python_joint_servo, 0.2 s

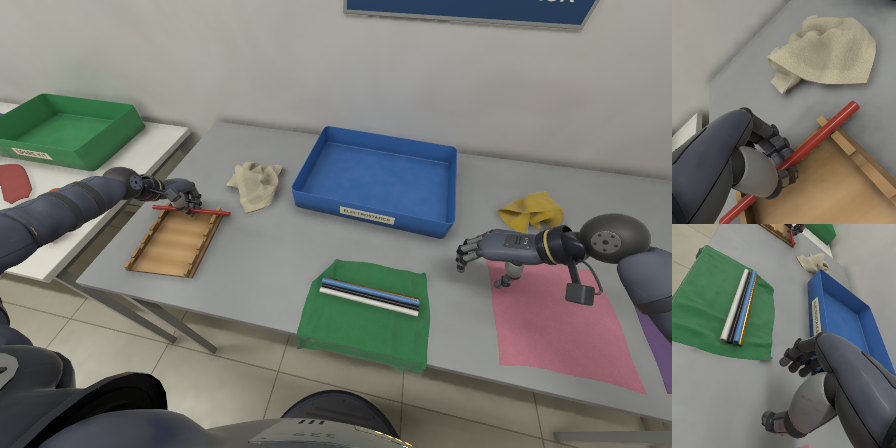R joints 21 59 -27 113 83 -69 -36, 442 -241 122, 0 0 -100, 38 92 0, 60, tips 15 9 124, 21 84 125, 4 84 125, -13 84 121, -28 87 109. L joints 49 66 -69 66 93 -32 -15, 574 524 30, 0 0 -100, -99 11 0, 8, tips 15 -34 124, 21 -58 125, 3 -56 125, -13 -53 122, -28 -54 109. Torso joints 787. Base. Head 10 52. Camera 124 13 641, 60 11 -79, 17 -98 0
right.servo_j([0.374, 1.022, -0.470, 1.979, 1.449, -1.197, -0.620])
right.gripper.move(0.060)
right.move_thumb(0.015, 0.009, 0.124)
right.move_index(0.021, 0.084, 0.125)
right.move_middle(0.004, 0.084, 0.125)
right.move_ring(-0.013, 0.084, 0.121)
right.move_little(-0.028, 0.087, 0.109)
left.servo_j([0.851, 1.159, -1.204, 1.147, 1.619, -0.554, -0.270])
left.gripper.move(0.008)
left.move_thumb(0.015, -0.034, 0.124)
left.move_index(0.021, -0.058, 0.125)
left.move_middle(0.003, -0.056, 0.125)
left.move_ring(-0.013, -0.053, 0.122)
left.move_little(-0.028, -0.054, 0.109)
torso.move(0.787)
base.move(0.000, 0.000, 0.000)
head.move(0.175, 0.909)

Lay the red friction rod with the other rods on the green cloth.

right.servo_j([0.372, 1.024, -0.469, 1.980, 1.450, -1.196, -0.620])
right.move_ring(-0.013, 0.085, 0.121)
left.servo_j([0.874, 1.190, -1.201, 1.196, 1.589, -0.582, -0.224])
left.gripper.move(0.000)
left.move_thumb(0.017, -0.051, 0.119)
left.move_index(0.020, -0.049, 0.122)
left.move_middle(0.004, -0.052, 0.123)
left.move_ring(-0.012, -0.049, 0.120)
left.move_little(-0.028, -0.055, 0.109)
head.move(0.177, 0.909)
